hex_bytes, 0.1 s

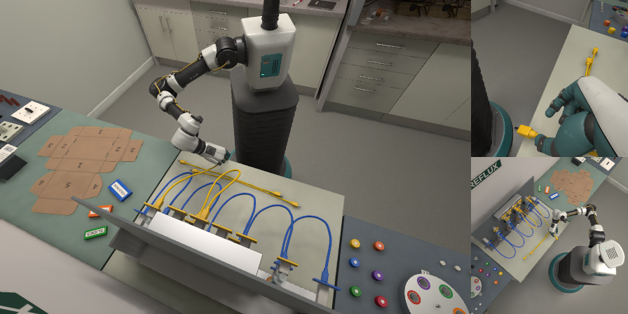R -89 786 560, 17 91 37, 93 -2 -38, 15, tips 15 26 125, 15 68 125, 7 43 74, -10 40 66, -21 39 59. Base. Camera 1679, -3 82 57, 100 4 0

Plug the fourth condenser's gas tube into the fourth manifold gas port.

80781D7FF7F57BB7D1D86800800800800800800800800800800800800800800800800800800
